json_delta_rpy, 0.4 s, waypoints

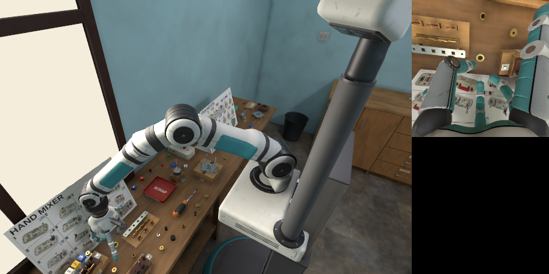R 551 404 97, 0 1 -100, 73 69 0, 38, tips 0 -27 146, 112 -37 130, 16 22 146, -16 22 147, -111 -36 131. Base. Camera -18 624 958, 40 -69 -60, -86 -51 2

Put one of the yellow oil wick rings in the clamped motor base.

{"arm": {"position": {"x": -0.6, "y": 0.1, "z": -82.4}, "rotation": {"roll": -0.4, "pitch": -0.1, "yaw": -0.4}, "thumb": {"thumb_x": 0.0, "thumb_y": -0.2, "thumb_z": -0.3}, "index": {"index_x": 0.5, "index_y": -0.3, "index_z": -0.5}, "middle": {"middle_x": 0.1, "middle_y": -0.1, "middle_z": -0.1}, "ring": {"ring_x": 0.7, "ring_y": 0.2, "ring_z": -0.2}, "little": {"little_x": -2.0, "little_y": -0.9, "little_z": -2.0}}}
